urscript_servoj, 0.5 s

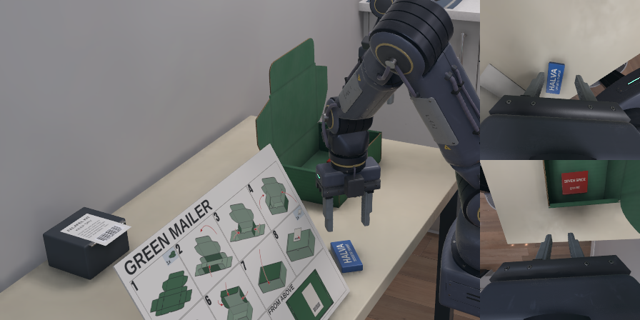R joints 20 28 27 91 -27 68 -81, 483 -232 135, -3 13 -99, 99 12 -1, 31. L joints 30 16 38 130 -42 47 -2, 331 206 66, 3 -1 -100, -67 -75 -1, 61. Torso joints 457. Base. Camera -305 1340 832, 55 -71 -44, -81 -59 -6
servoj([0.3440, 0.4953, 0.4654, 1.5867, -0.4698, 1.1925, -1.4147]) # right
rq_move(182) # right
servoj([0.5174, 0.2855, 0.6673, 2.2694, -0.7403, 0.8141, -0.0363]) # left
rq_move(112) # left
set_torso([0.457])
set_base([0.000, 0.000, 0.0000])

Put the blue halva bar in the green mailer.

servoj([0.6131, 0.2571, 0.6453, 2.2901, -0.7278, 0.8006, -0.2242]) # left
set_base([0.000, 0.000, -0.0001])
